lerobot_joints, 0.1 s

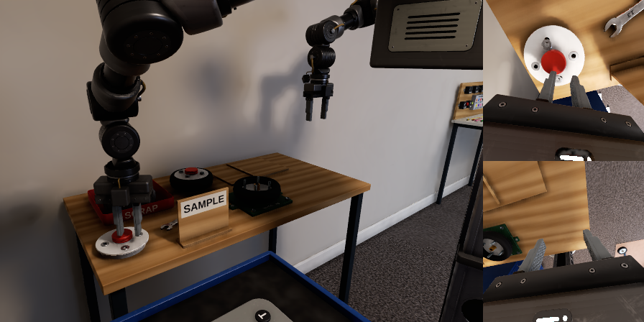R joints 95 44 -116 118 -68 -7 -3, 440 -300 1066, 0 0 -100, -26 -96 0, 70. L joints 68 44 -105 66 -56 -3 68, 527 442 897, 1 0 -100, -72 -70 0, 27. Torso joints 946. Base. Camera -46 770 1255, 59 -75 -30, -79 -62 1
{"right_j1.pos": 94.7, "right_j2.pos": 43.6, "right_j3.pos": -116.0, "right_j4.pos": 117.7, "right_j5.pos": -68.2, "right_j6.pos": -7.3, "right_j7.pos": -2.9, "right_grip.pos": 64, "left_j1.pos": 68.1, "left_j2.pos": 43.7, "left_j3.pos": -105.0, "left_j4.pos": 65.9, "left_j5.pos": -55.7, "left_j6.pos": -2.7, "left_j7.pos": 67.6, "left_grip.pos": 25, "t1.pos": 945.6, "forward.pos": 0.0, "left.pos": 0.0, "turn_left.pos": 0.0}

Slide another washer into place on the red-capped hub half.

{"right_j1.pos": 94.7, "right_j2.pos": 43.7, "right_j3.pos": -116.0, "right_j4.pos": 117.6, "right_j5.pos": -68.2, "right_j6.pos": -7.3, "right_j7.pos": -2.9, "right_grip.pos": 64, "left_j1.pos": 65.7, "left_j2.pos": 45.1, "left_j3.pos": -100.0, "left_j4.pos": 64.8, "left_j5.pos": -57.9, "left_j6.pos": -4.1, "left_j7.pos": 82.2, "left_grip.pos": 25, "t1.pos": 945.6, "forward.pos": 0.0, "left.pos": 0.0, "turn_left.pos": 0.0}
